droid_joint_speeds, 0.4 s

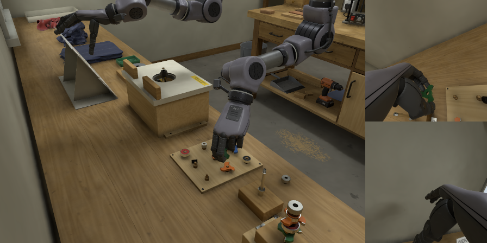R joints 19 -10 93 138 46 -136, 680 -174 1189, 58 -12 -80, 67 -50 56, 96, tips 15 -12 123, 26 105 124, 5 106 125, -16 106 122, -40 102 103. L joints -6 0 92 -23 -55 40, 442 321 971, 0 0 -100, -85 -53 0, 33, tips 15 -22 124, 23 -70 125, 5 -69 125, -12 -42 56, -28 -39 52. Torso joints 716. Base. Camera 835 821 1463, -40 -75 -53, -87 49 -3

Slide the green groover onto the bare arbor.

[0.00, 0.00, 0.00, 0.00, 0.00, 0.00, 0.00, 0.000, 0.000, 0.000, 0.000, 0.000, 0.000, 0.000, 0.000, 0.000, 0.000, 0.000, 0.000, 0.000, 0.000, 0.000, -0.16, 0.37, 0.18, 0.04, -0.33, 0.72, 0.81, 0.000, 0.000, 0.000, 0.000, 0.000, 0.000, 0.000, 0.000, 0.000, 0.000, 0.000, 0.000, 0.000, 0.000, 0.000, 0.000, 0.000, 0.000, 0.000]
